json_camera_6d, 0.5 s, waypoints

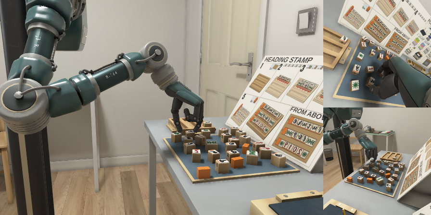R 75 58 722, -1 98 21, 100 2 -3, 17, tips 15 25 124, 15 69 126, 6 43 74, -10 40 66, -21 39 60. Base. Camera 263, 0 -98 -20
{"arm": {"position": [0.075, 0.058, 0.722], "rotation": [0.036, -0.212, 0.977, 0.999, 0.019, -0.033], "gripper": 0.017, "thumb": [0.015, 0.025, 0.124], "index": [0.015, 0.069, 0.126], "middle": [0.006, 0.043, 0.074], "ring": [-0.010, 0.040, 0.066], "little": [-0.021, 0.039, 0.060]}, "base": [0.000, 0.000, 0.000]}

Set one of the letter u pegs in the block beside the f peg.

{"arm": {"position": [0.075, 0.083, 0.728], "rotation": [0.036, -0.212, 0.977, 0.999, 0.020, -0.032], "gripper": 0.019, "thumb": [0.015, 0.023, 0.124], "index": [0.015, 0.071, 0.126], "middle": [0.006, 0.044, 0.074], "ring": [-0.010, 0.040, 0.066], "little": [-0.021, 0.039, 0.059]}, "base": [0.000, 0.000, 0.000]}
